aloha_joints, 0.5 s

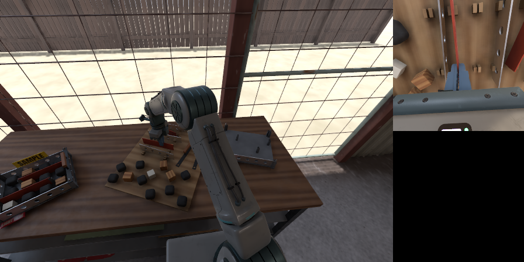R joints -19 46 8 80 -7 54 -37, 613 244 940, 0 0 -100, 91 -41 0, 2. Torso joints 548. Base. Camera 6 140 1565, 73 -10 -68, -13 -99 0
[-0.327, 0.798, 0.141, 1.403, -0.127, 0.945, -0.653, 0.02, 0.548, 0.000, 0.000, 0.000]

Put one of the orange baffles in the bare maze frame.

[-0.140, 0.632, 0.125, 1.602, -0.091, 0.915, -0.875, 0.00, 0.547, 0.000, 0.000, -0.001]
